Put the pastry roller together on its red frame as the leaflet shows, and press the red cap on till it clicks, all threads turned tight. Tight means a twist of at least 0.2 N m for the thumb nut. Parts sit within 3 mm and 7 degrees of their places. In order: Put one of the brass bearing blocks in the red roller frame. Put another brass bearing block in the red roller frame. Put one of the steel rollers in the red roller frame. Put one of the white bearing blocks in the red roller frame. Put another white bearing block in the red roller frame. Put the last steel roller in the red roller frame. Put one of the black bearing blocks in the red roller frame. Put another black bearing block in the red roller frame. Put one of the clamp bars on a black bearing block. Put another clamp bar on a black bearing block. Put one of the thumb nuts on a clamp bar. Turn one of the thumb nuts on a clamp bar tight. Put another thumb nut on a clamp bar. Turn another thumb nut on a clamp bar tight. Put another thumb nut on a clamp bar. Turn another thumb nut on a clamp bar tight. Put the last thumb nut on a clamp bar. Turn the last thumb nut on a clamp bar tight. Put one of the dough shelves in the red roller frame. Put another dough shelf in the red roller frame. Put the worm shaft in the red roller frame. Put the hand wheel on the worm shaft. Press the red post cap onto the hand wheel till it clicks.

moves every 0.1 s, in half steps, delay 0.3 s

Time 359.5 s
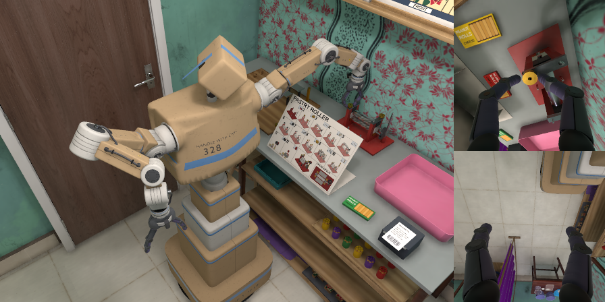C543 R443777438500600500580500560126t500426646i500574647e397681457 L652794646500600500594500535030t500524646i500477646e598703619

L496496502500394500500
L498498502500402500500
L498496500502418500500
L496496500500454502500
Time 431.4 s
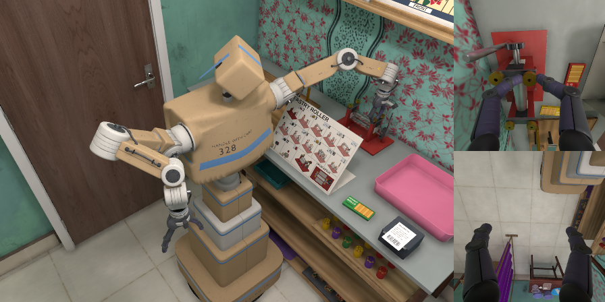C543 R457777438500600500580500560126t500426646i500574647e411681457 L674794616500600501419501441020t500519645i500482646e618708611

L496498502500570500500t500474487i500537480
L496498500500596500500t500467481i500545470
L496498500500606500500
L496498502500614500500
L496496502500616500500i500546470
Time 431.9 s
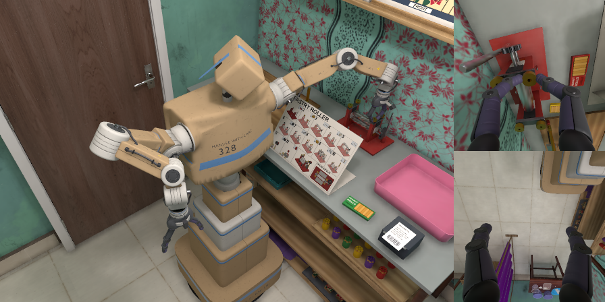C543 R457777438500600500580500560126t500426646i500574647e411681457 L674794616500600501404501471019t500518645i500483646e618706611

L496496502500614500500
L496496502500616500500
L496496502500616500500
L496496502500614500500
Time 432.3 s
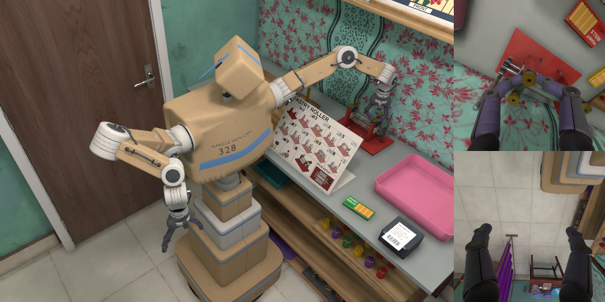C543 R457777438500600500580500560126t500426646i500574647e411681457 L674794616501600500409501542018t500517644i500483646e617703610

L496496502500616500500
L496496502500616500500
L496496502500612500500
L496496502500614500500
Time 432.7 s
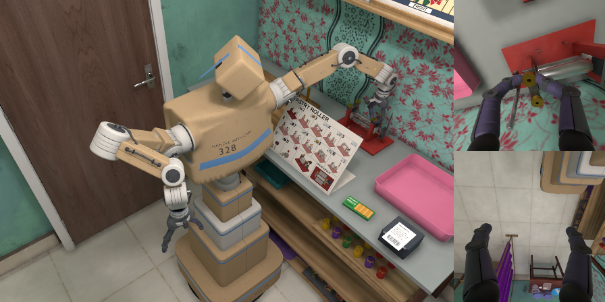C543 R457777438500600500580500560126t500426646i500574647e411681457 L674794616500600499472501596018t500517644i500483646e616701608

L496496502500616498500
L496496502500614498500
L496496502500614500500
L496496502500614500500
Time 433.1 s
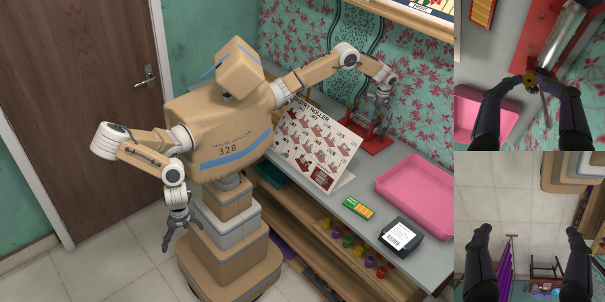C543 R457777438500600500580500560126t500426646i500574647e411681457 L674794616500600499564501577018t500517644i500483646e617700604

L496496502500614500500
L496496502500614498500
L496496502500616498500
L496496502500614500500e511522485
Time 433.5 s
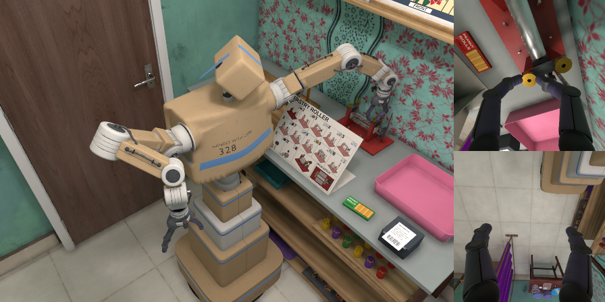C543 R457777438500600500580500560126t500426646i500574647e411681457 L674794616499600499599501512018t500517645i500483646e618700601

L496496502500614500500
L496496502500612500500
L496496502500614500500
L496496502500616500500
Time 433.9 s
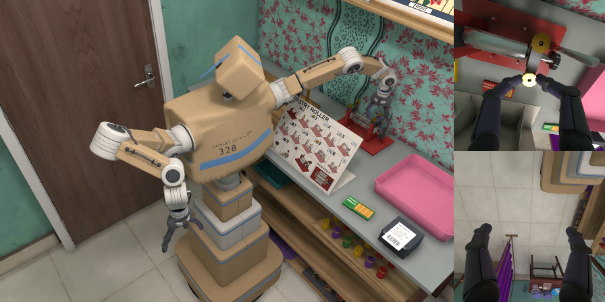C543 R457777438500600500580500560126t500426646i500574647e411682457 L674794616499600500567501426018t500518645i500483646e620704597

L496496502498614500500
L496496502498616500500
L496496502500616500500
L496496502500614500500e504512500
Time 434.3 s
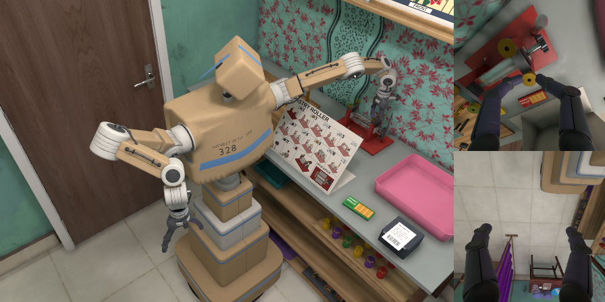C543 R457777438500600500580500560126t500426646i500574647e411682457 L674794616500600501489501401018t500517645i500483646e622708596

L496496502500602500500e500500500
L496496502500582500500
L496496502500548500500e500500504
L498496502500518500500
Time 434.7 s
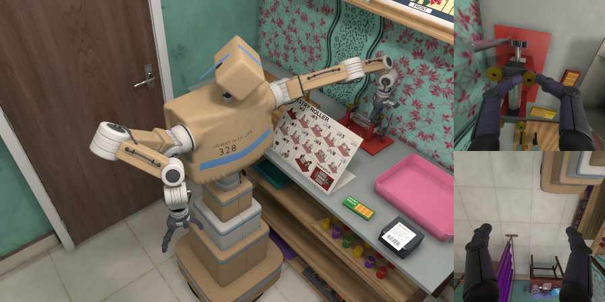C543 R457777438500600500580500560126t500426646i500574647e411681457 L674794616500600501418501442018t500517644i500483646e622710595

hold
hold
L498496502500496500500t500475488i500537479
L498496502500494500500t500491497i500514495
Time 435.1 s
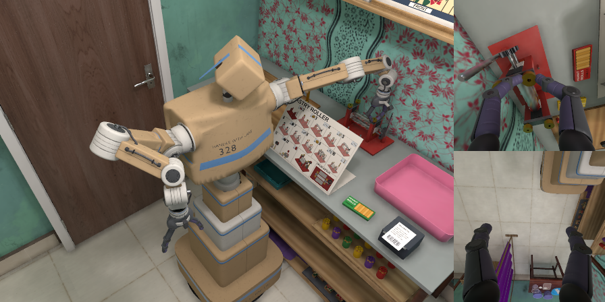C543 R457777438500600500580500560126t500426646i500574647e411681457 L674794616500600501405500470018t500517644i500483646e622710595

L496496502500492500500t500501500i500499500
L496496502500488500500t500503500i500497500
L498498502500462500500t500504500i500497500
L498498500498434498500
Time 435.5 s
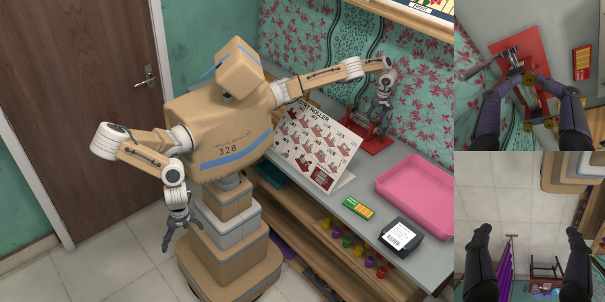C543 R457777438500600500580500560126t500426646i500574647e411681457 L674794616500600501405500468019t500518645i500482646e622710596

L498496500500410498500t500501500
L498494500500396500500i500498500
L498494500500390500500t500501500
L498496502500390498500t500502501
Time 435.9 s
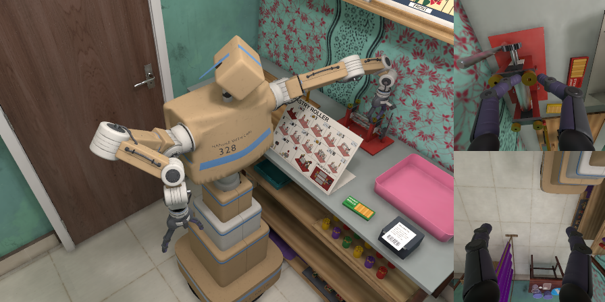C543 R457777438500600500580500560126t500426646i500574647e411681457 L674794617500600500422500438027t500522645i500479646e621708596

L498496502502390498500i500499500
L498496500502390500500
L496496500500390500500t500501500
L496496502500388500500
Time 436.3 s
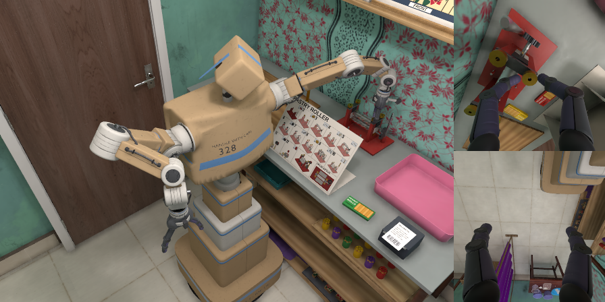C543 R457777438500600500580500560126t500426646i500574647e411681457 L674794617499600500482500402029t500523645i500477646e620704598

L496494502502390500500
L498494500502388500500
L496496500502388498500
L496496500500390498500
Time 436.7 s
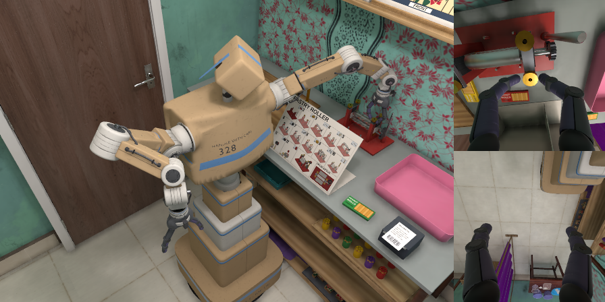C543 R457777438500600500580500560126t500426646i500574647e411681457 L674794617499600499568500427032t500524646i500476646e618701601

L496496500500390500500
L498496502500390500500
L498496502502390500500
L496496500502392500500
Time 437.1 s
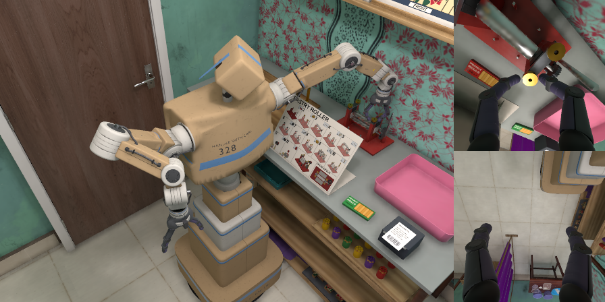C543 R457777438500600500580500560126t500426646i500574647e411681457 L674793617500600499600500491032t500525646i500476646e617699603

L498496500500392500500
L498496500500390500500
L498496500500388500500
L496496500500390500500
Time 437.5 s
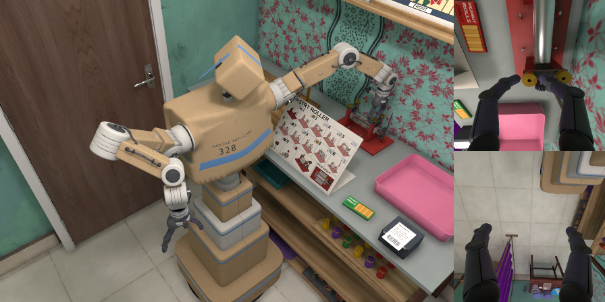C543 R457777438500600500580500560126t500426646i500574647e411681457 L674793616500600500568500574032t500525646i500476646e616701608

L496496500500390500500
L496496500500392500500
L498494502500388500500
L496496502500390500500e506512498
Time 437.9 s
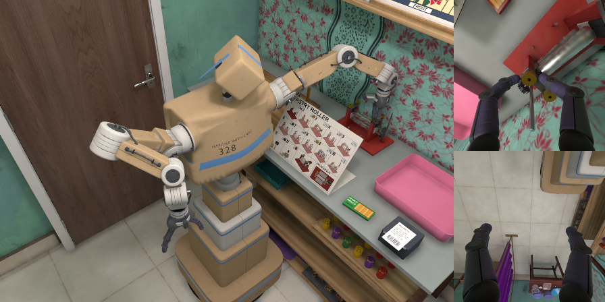C543 R457777438500600500580500560126t500426646i500574647e411681457 L674793616501600499501501600032t500525646i500476646e616703610

L496496500500404500500
L496496500500422500500
L496496502500454500500
L496496502500484500500
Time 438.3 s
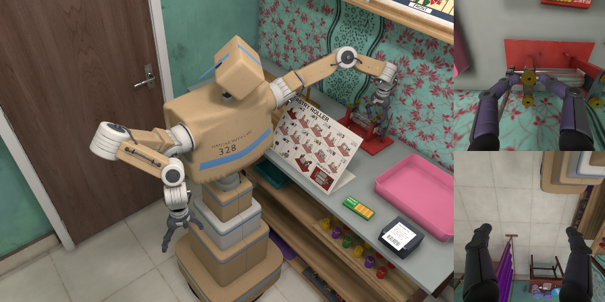C543 R457777438500600500580500560126t500426646i500574647e411681457 L674793616501600500428501569032t500525646i500476646e617706611

hold
hold
L498498500500504500500t500496500i500505500
L498498500500510500500
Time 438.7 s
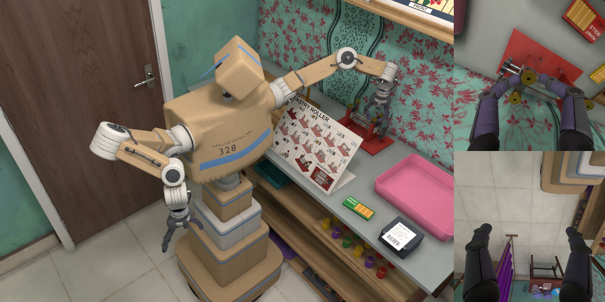C543 R457777438500600500580500560126t500426646i500574647e411681457 L674793617501600500407500537032t500525646i500476646e618707612

L496496500500538500500t500496500
L496496500500568500500i500504499
L496496500500594500500t500487495i500520492
L496496500500610500500t500476489i500536481
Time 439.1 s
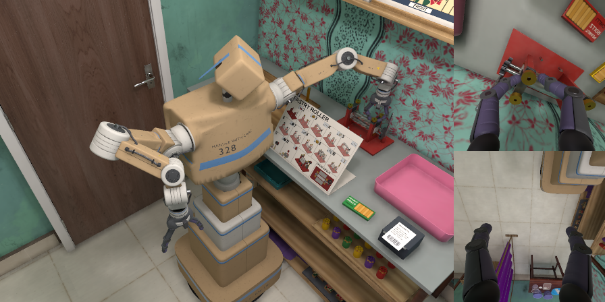C543 R457777438500600500580500560126t500426646i500574647e411682457 L674793617500600500410500544025t500521646i500480647e618707611

L496496502500614500500t500470484i500543473
L496494502500616500500t500472485i500542474
L494494502500618500500i500541475
L496494502498616500500t500474487i500539477
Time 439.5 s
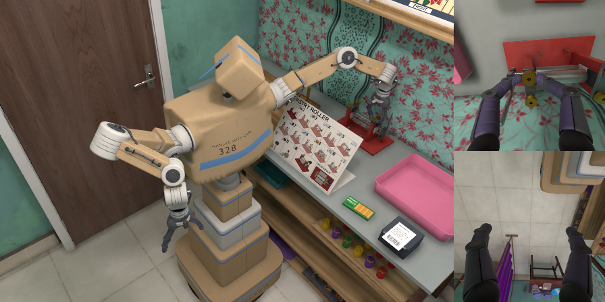C543 R457777438500600500580500560126t500426646i500574647e411682457 L674793616500600500452500588021t500519645i500481646e617705610

L496494502500616500500t500475488i500539478
L496494500500618498500i500538478
L496494500500618500500t500476488i500538479
L496494502500618500500i500536480
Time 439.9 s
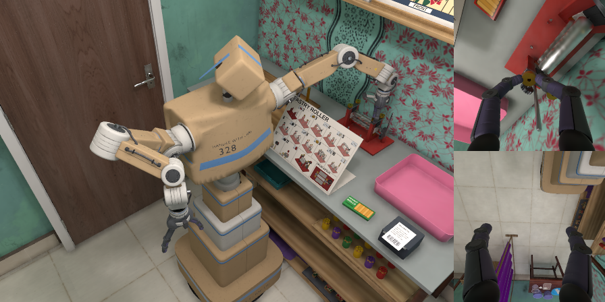C543 R457777438500600500580500560126t500426646i500574647e411682457 L674794617500600499546501589018t500517644i500482646e616701607

L496494502500618500500t500476489i500535481
L496494500500620500500t500477489i500534482
L496494500500616500500i500533482
L496494502498618500500t500478490i500532483
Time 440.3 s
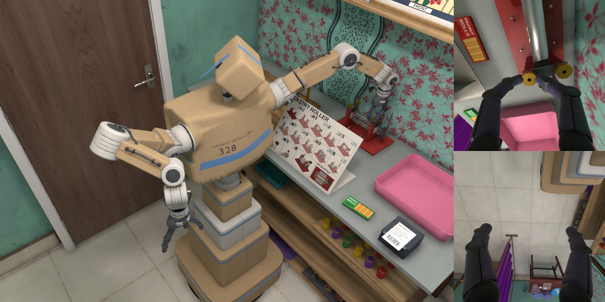C543 R457777438500600500580500560126t500426646i500574647e411682457 L674794616499600500598501521018t500518645i500483646e617700604

L496494502498618500500
L496494502500618500500
L496496500500618498500t500479490i500531484
L496496502498616500500
